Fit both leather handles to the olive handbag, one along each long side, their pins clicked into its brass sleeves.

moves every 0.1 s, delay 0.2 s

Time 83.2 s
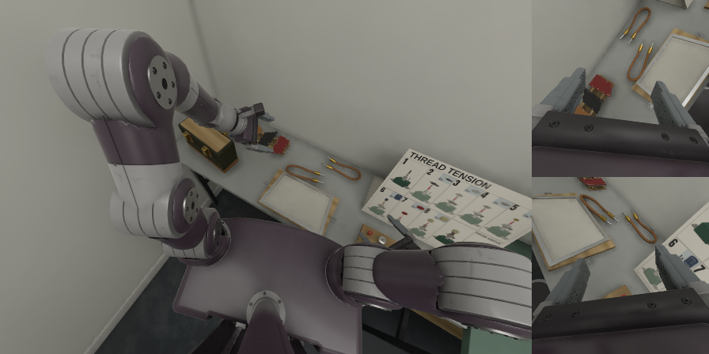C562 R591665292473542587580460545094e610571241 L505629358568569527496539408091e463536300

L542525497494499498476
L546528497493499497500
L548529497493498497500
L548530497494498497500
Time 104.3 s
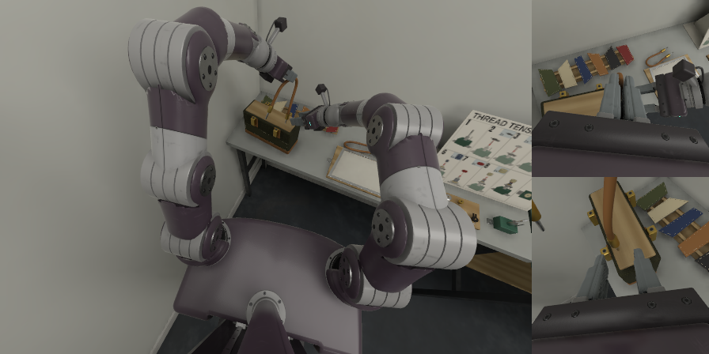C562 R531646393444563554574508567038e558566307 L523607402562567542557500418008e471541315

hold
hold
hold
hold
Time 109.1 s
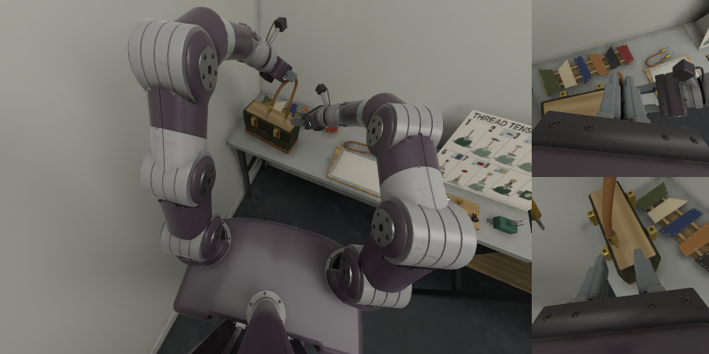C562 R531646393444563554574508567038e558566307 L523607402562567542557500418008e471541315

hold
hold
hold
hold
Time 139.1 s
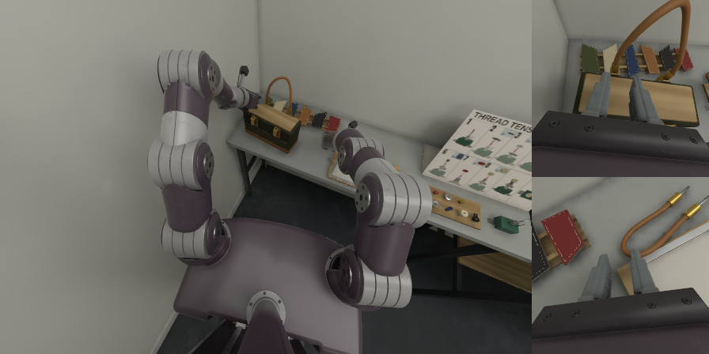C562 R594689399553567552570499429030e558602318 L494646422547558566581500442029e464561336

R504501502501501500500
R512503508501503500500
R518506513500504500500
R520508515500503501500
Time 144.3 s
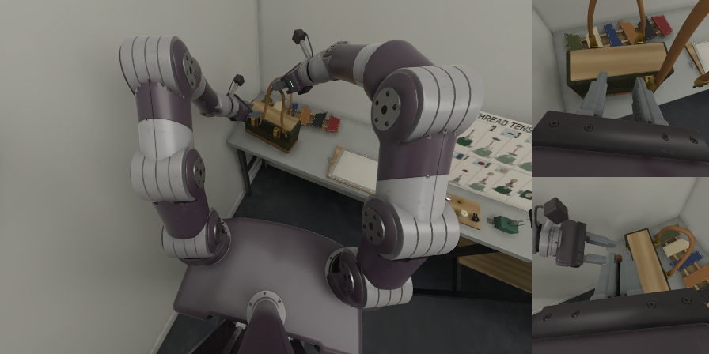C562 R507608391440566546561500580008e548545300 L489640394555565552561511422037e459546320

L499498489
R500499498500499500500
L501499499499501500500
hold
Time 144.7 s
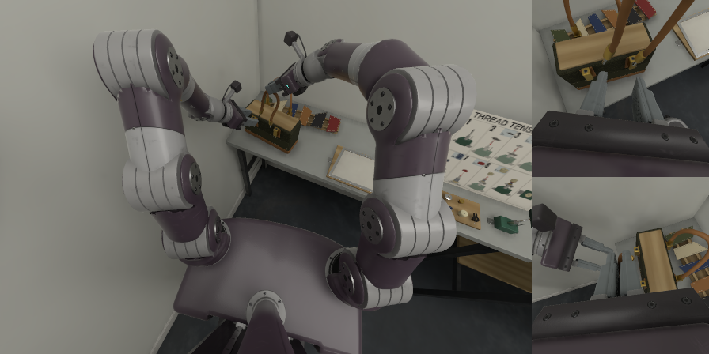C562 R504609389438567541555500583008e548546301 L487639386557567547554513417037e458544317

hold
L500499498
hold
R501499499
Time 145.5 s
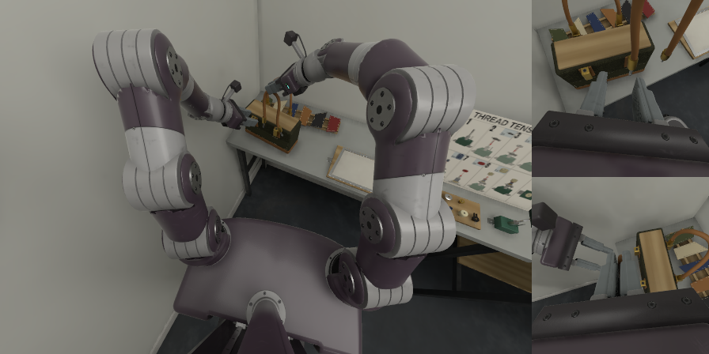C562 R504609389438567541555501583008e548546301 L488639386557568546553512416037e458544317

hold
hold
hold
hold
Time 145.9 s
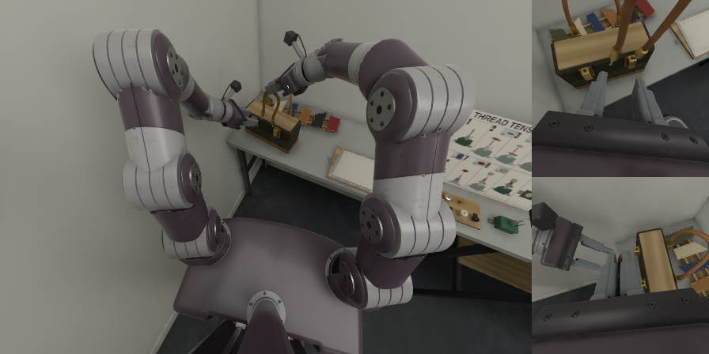C562 R504609389438567541555500583008e548546301 L488639386557568546553512416037e458544317

hold
hold
hold
hold
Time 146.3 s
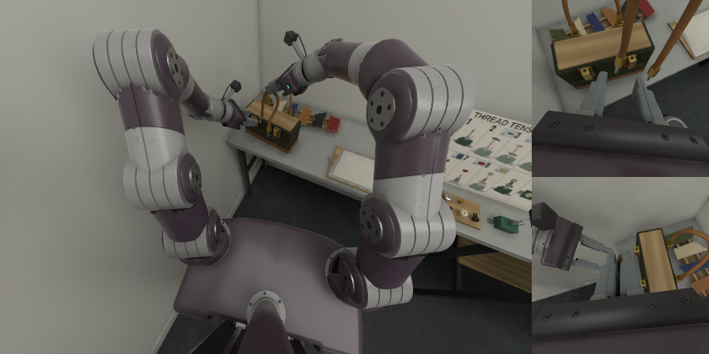C562 R504609389438567541555500583008e548546301 L488639386557568546553512416037e458544317

hold
hold
hold
hold
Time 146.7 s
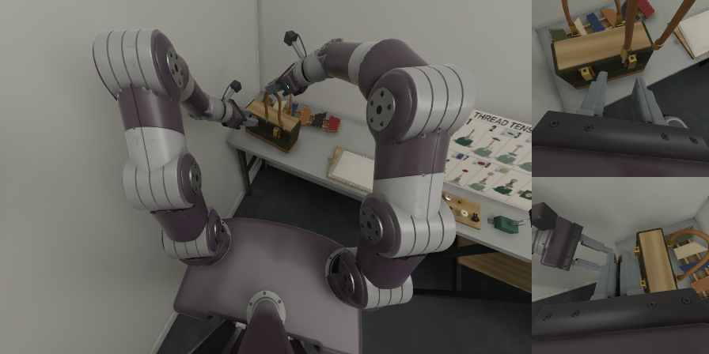C562 R504609389438567541555500583008e548546301 L488639386557568546553512416037e458544317

hold
hold
hold
hold
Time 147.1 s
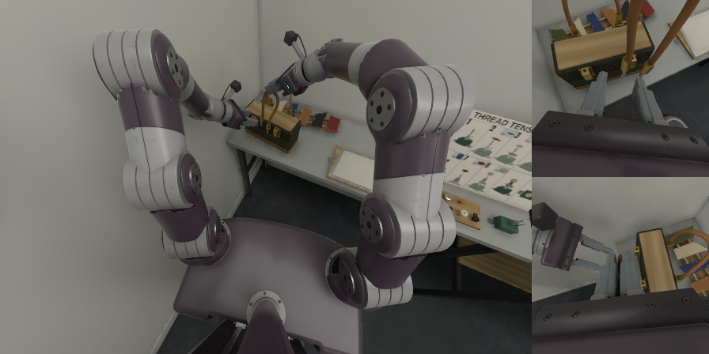C562 R504609389438567541555500583008e548546301 L488639386557568546553512416037e458544317

hold
hold
hold
hold
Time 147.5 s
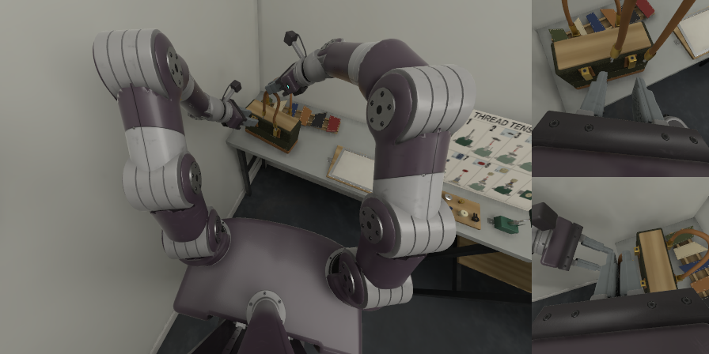C562 R504609389438567541555500583008e548546301 L488639386557568546553512416037e458544317

hold
hold
hold
hold
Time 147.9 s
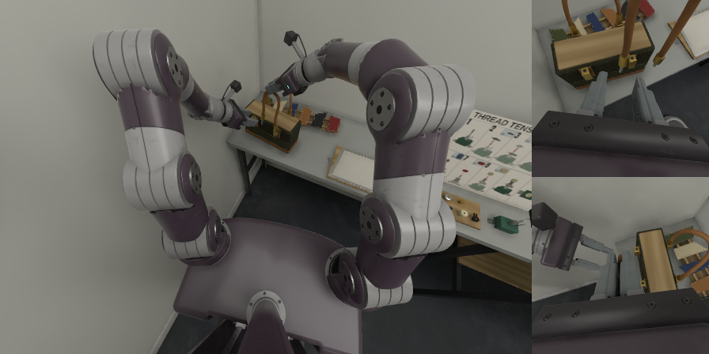C562 R504609389438567541555500583008e548546301 L488639386557568546553512416037e458544317

hold
hold
hold
hold
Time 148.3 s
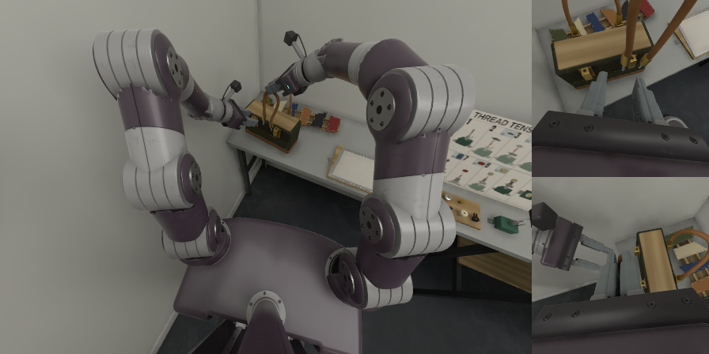C562 R504609389438567541555500583008e548546301 L488639386557568546553512416037e458544317

hold
hold
hold
hold
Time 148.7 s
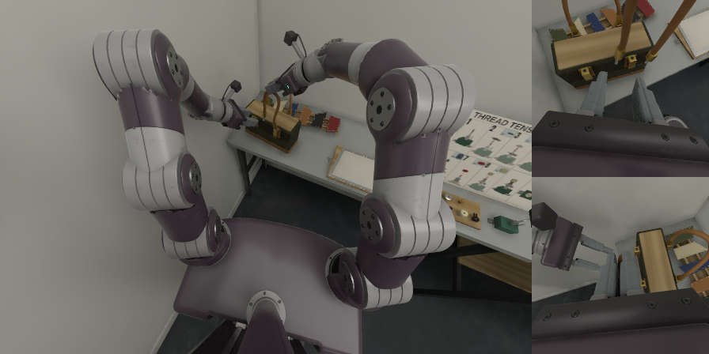C562 R504609389438567541555500583008e548546301 L488639386557568546553512416037e458544317

hold
hold
hold
hold
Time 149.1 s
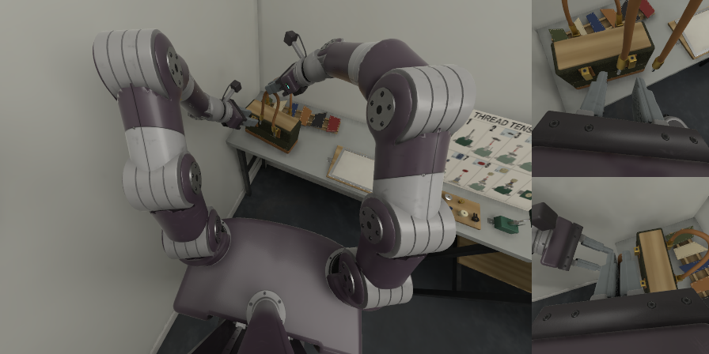C562 R504609389438567541555501583008e548546301 L488639386557568546553512416037e458544317

hold
hold
hold
hold
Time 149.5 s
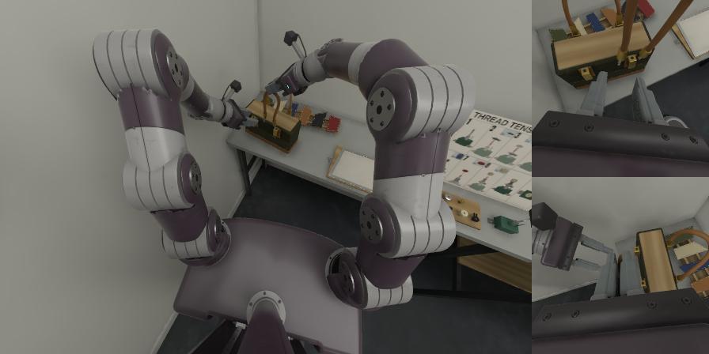C562 R504609389438567541555500583008e548546301 L488639386557568546553512416037e458544317

hold
hold
hold
hold
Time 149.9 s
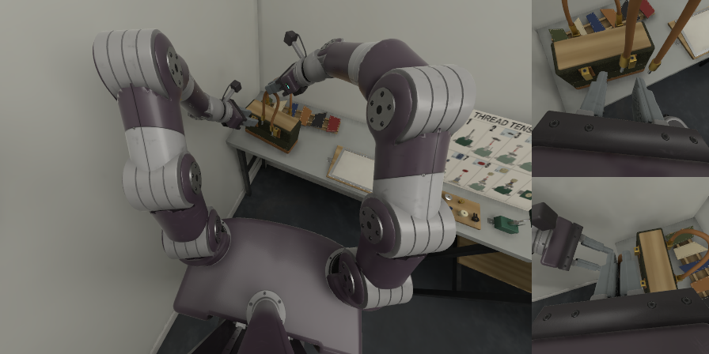C562 R504609389438567541555500583008e548546301 L488639386557568546553512416037e458544317

hold
hold
hold
hold
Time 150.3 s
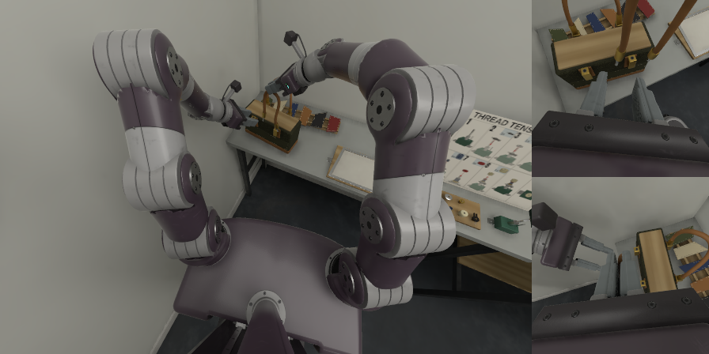C562 R504609389438567541555500583008e548546301 L488639386557568546553512416037e458544317

hold
hold
hold
hold
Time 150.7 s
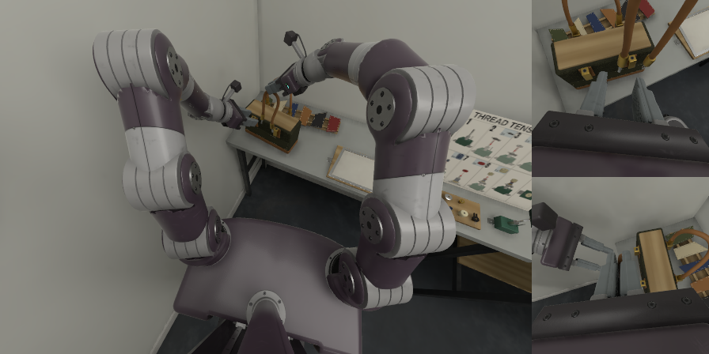C562 R504609389438567541555500583008e548546301 L488639386557568546553512416037e458544317

hold
hold
hold
hold
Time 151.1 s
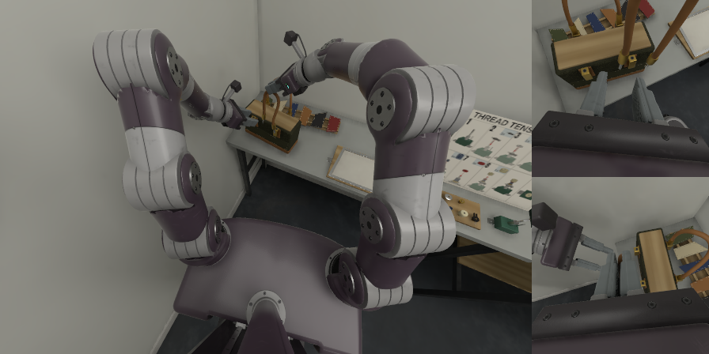C562 R504609389438567541555500583008e548546301 L488639386557568546553512416037e458544317

hold
hold
hold
hold
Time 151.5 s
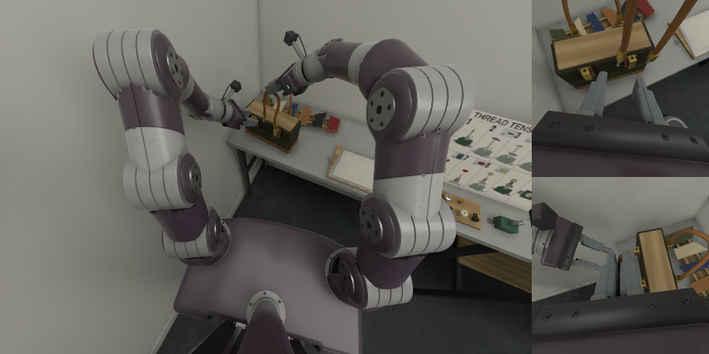C562 R504609389438567541555500583008e548546301 L488639386557568546553512416037e458544317

hold
hold
hold
hold
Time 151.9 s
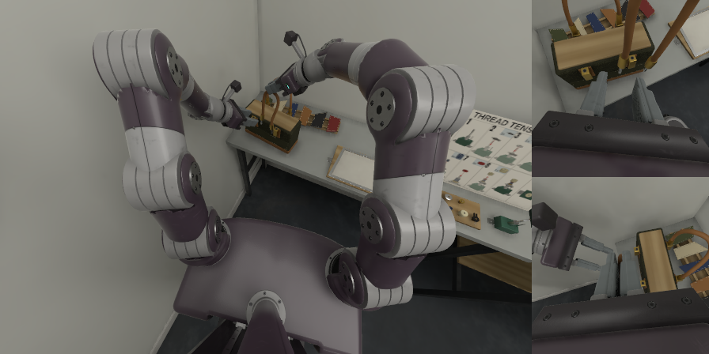C562 R504609389438567541555500583008e548546301 L488639386557568546553512416037e458544317

hold
hold
hold
hold
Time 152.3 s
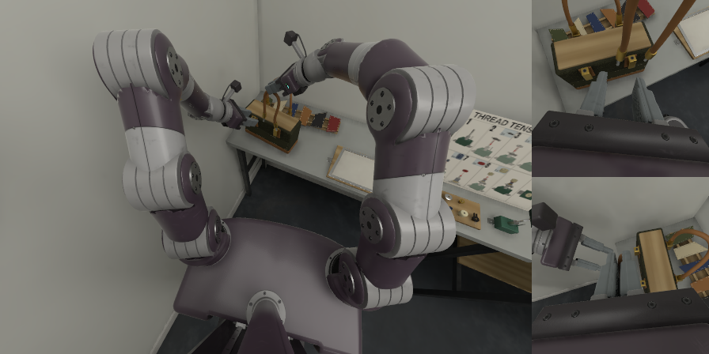C562 R504609389438567541555500583008e548546301 L488639386557568546553512416037e458544317

hold
hold
hold
hold
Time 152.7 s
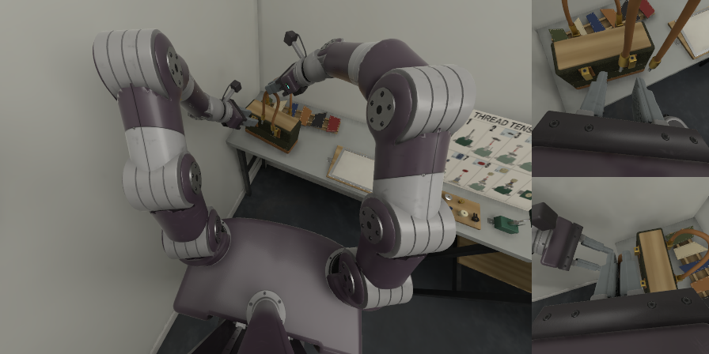C562 R504609389438567541555500583008e548546301 L488639386557568546553512416037e458544317

hold
hold
hold
hold
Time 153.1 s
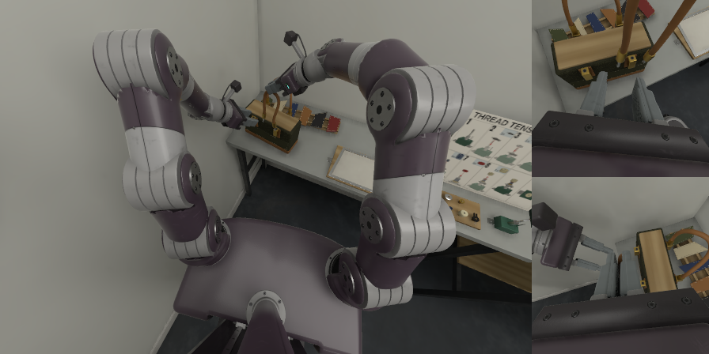C562 R504609389438567541555500583008e548546301 L488639386557568546553512416037e458544317

hold
hold
hold
hold
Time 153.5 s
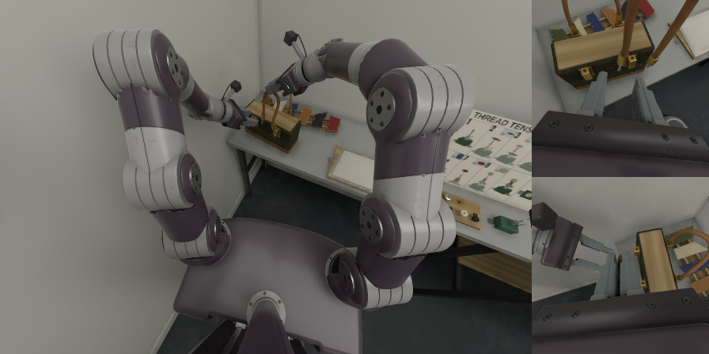C562 R504609389438567541555500583008e548546301 L488639386557568546553512416037e458544317

hold
hold
hold
hold
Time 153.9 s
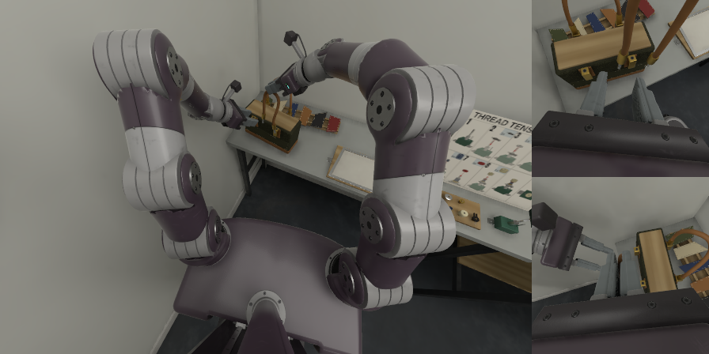C562 R504609389438567541555500583008e548546301 L488639386557568546553512416037e458544317

hold
hold
hold
hold
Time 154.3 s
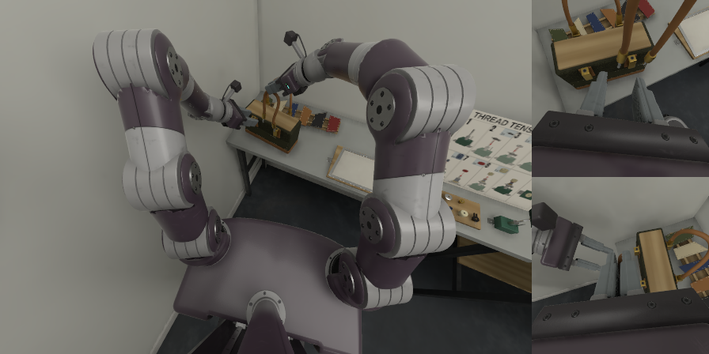C562 R504609389438567541555500583008e548546301 L488639386557568546553512416037e458544317

hold
hold
hold
hold
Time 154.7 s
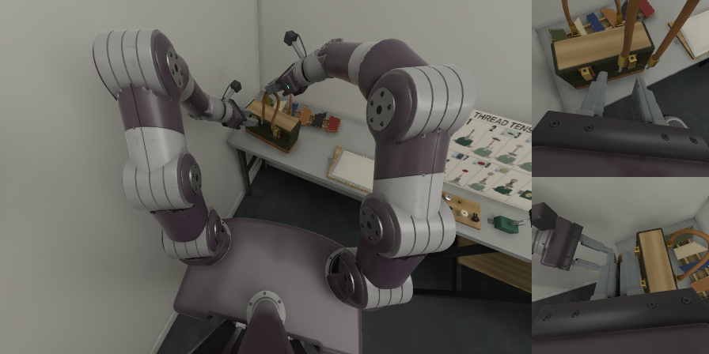C562 R504609389438567541555500583008e548546301 L488639386557568546553512416037e458544317

hold
hold
hold
hold
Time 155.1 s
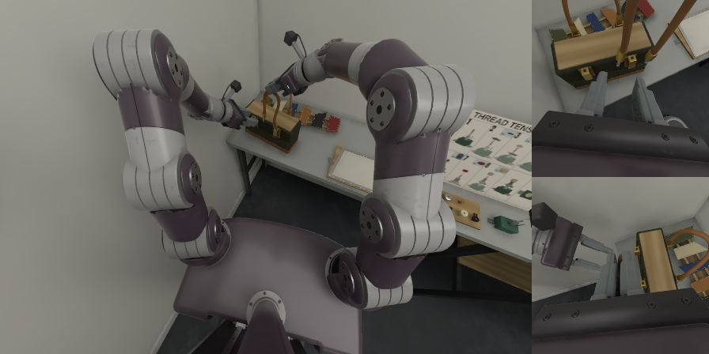C562 R504609389438567541555500583008e548546301 L488639386557568546553512416037e458544317

hold
hold
hold
hold
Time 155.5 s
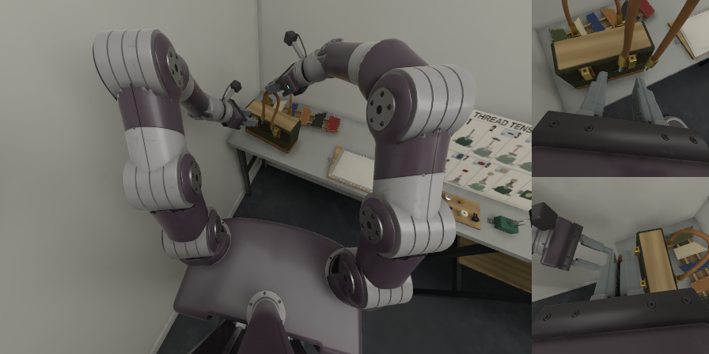C562 R504609389438567541555500583008e548546301 L488639386557568546553512416037e458544317

hold
hold
hold
hold
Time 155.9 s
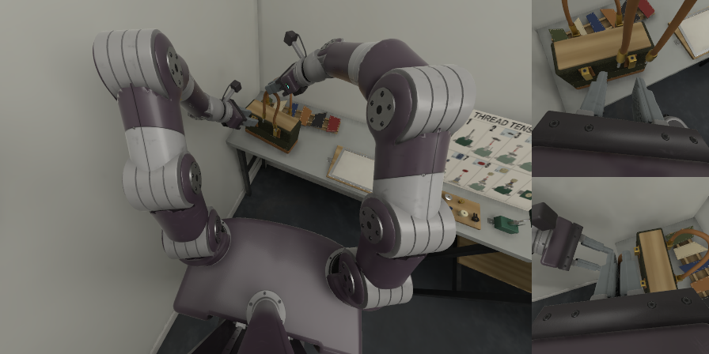C562 R504609389438567541555500583008e548546301 L488639386557568546553512416037e458544317

hold
hold
hold
hold
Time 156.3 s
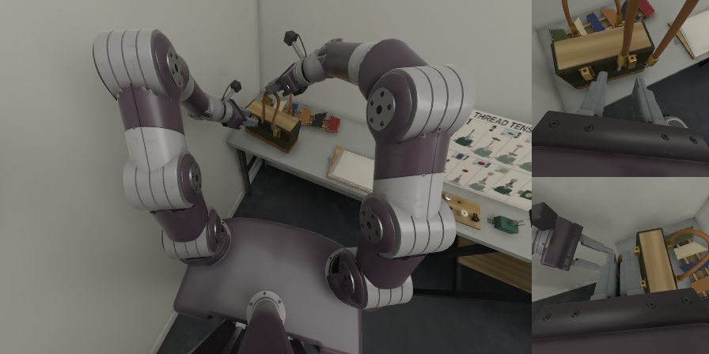C562 R504609389438567541555500583008e548546301 L488639386557568546553512416037e458544317

hold
hold
hold
hold
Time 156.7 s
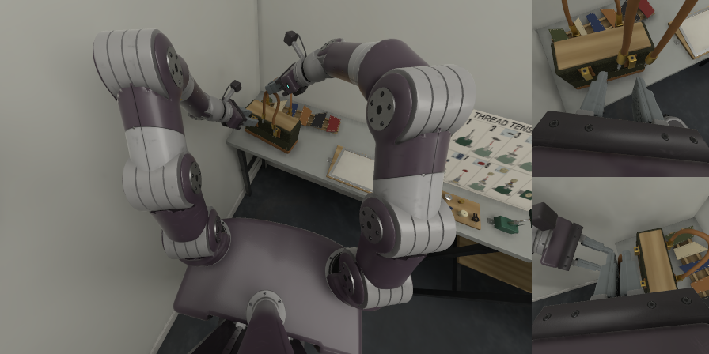C562 R504609389438567541555500583008e548546301 L488639386557568546553512416037e458544317

hold
hold
hold
hold
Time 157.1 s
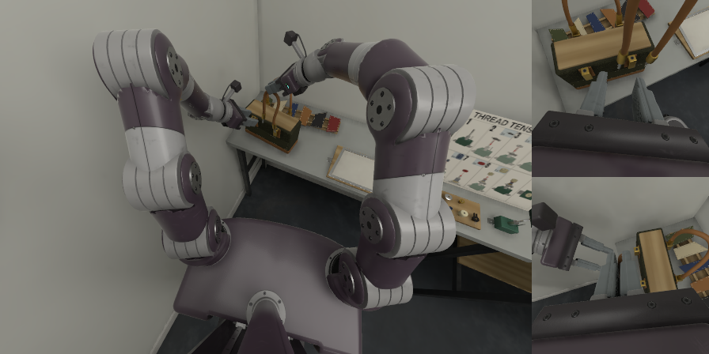C562 R504609389438567541555500583008e548546301 L488639386557568546553512416037e458544317

hold
hold
hold
hold
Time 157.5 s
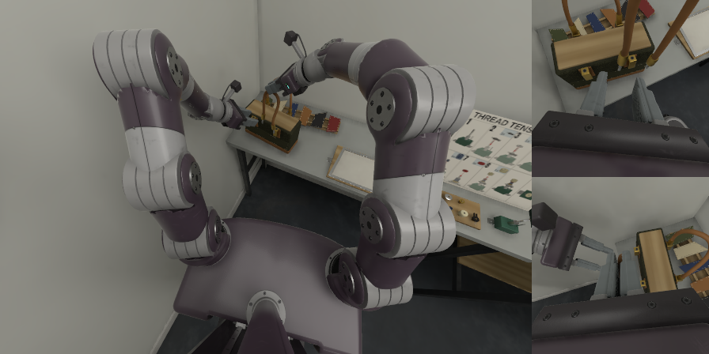C562 R504609389438567541555500583008e548546301 L488639386557568546553512416037e458544317

hold
hold
hold
hold
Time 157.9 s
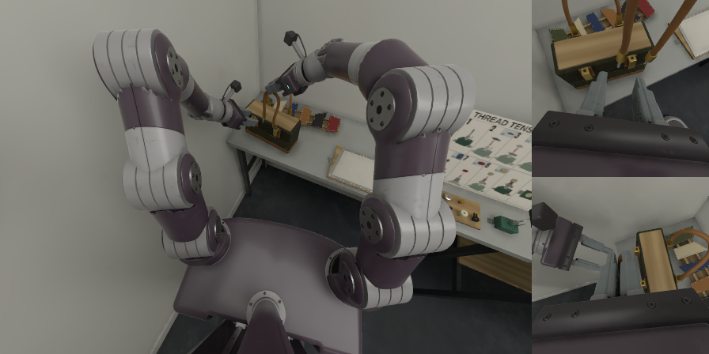C562 R504609389438567541555500583008e548546301 L488639386557568546553512416037e458544317

hold
hold
hold
hold
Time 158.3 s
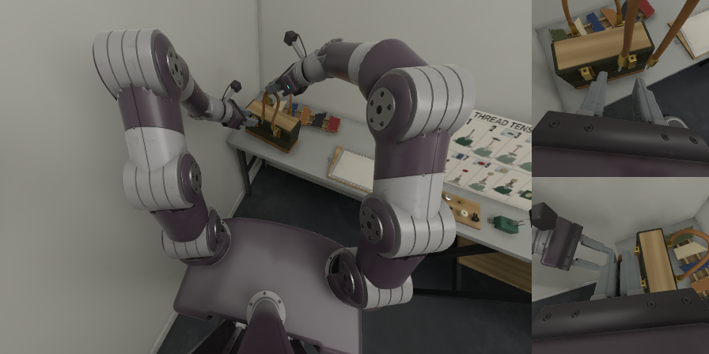C562 R504609389438567541555500583008e548546301 L488639386557568546553512416037e458544317

hold
hold
hold
hold
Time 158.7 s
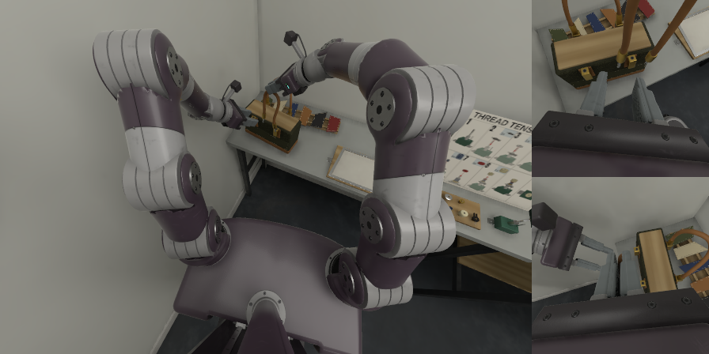C562 R504609389438567541555500583008e548546301 L488639386557568546553512416037e458544317

hold
hold
hold
hold
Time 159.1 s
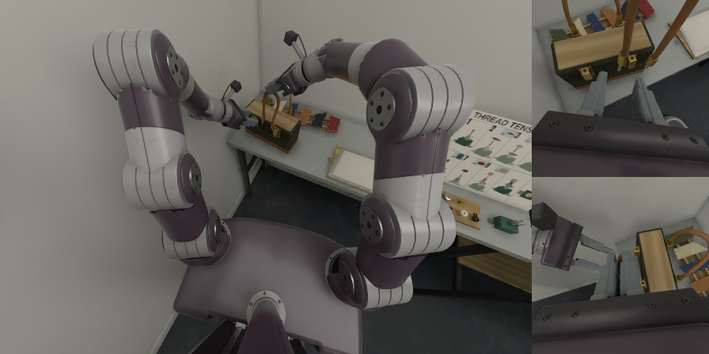C562 R504609389438567541555500583008e548546301 L488639386557568546553512416037e458544317

hold
hold
hold
hold
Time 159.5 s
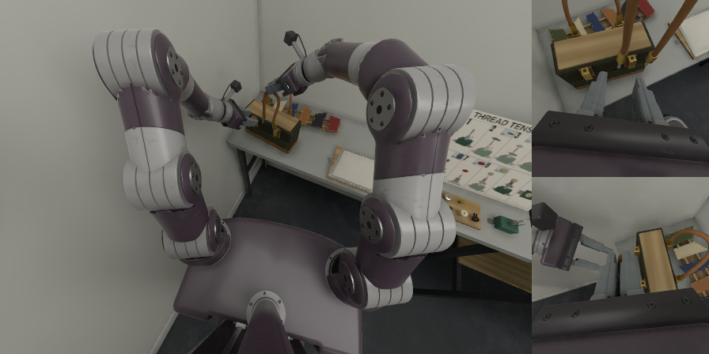C562 R504609389438567541555500583008e548546301 L488639386557568546553512416037e458544317

hold
hold
hold
hold
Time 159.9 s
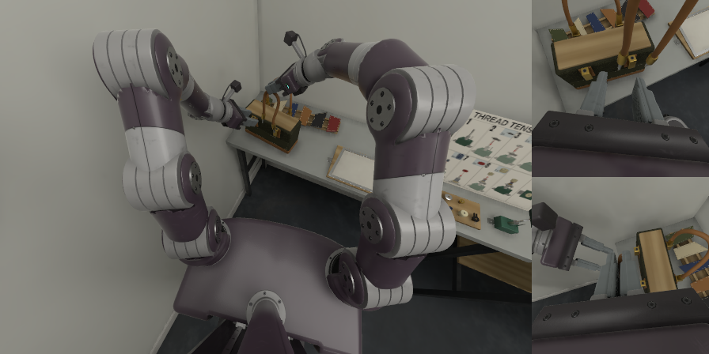C562 R504609389438567541555500583008e548546301 L488639386557568546553512416037e458544317

hold
hold
hold
hold
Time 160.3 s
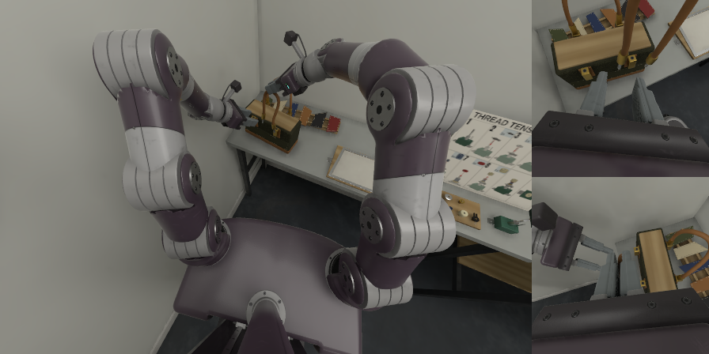C562 R504609389438567541555500583008e548546301 L488639386557568546553512416037e458544317

L509503505500500499500
L517506511501500498500
L522506514501500498500
L523503514500501498500
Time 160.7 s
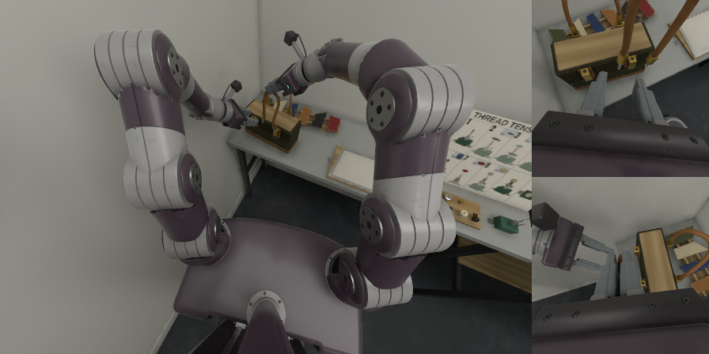C562 R504609389438567541555500583008e548546301 L490640388558567546553511416037e459546320

L521501511
L516499509501500499500
L509498505
hold
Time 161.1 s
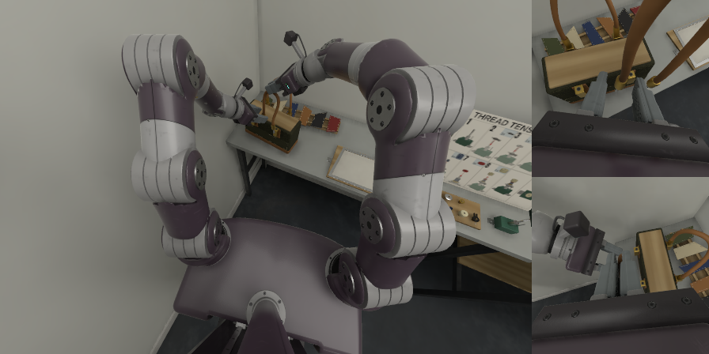C562 R504609389438567541555500583008e548546300 L499642394560566545553510416037e463549324

hold
hold
L501499499500500500462
hold
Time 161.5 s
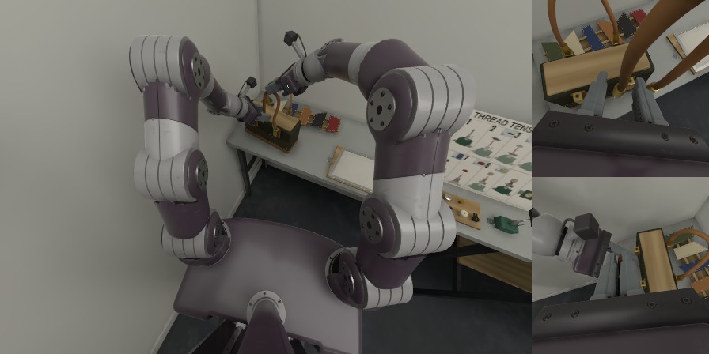C562 R504609389438567541555500583008e548546300 L500641395560565546553510416037e463549324

hold
hold
hold
hold
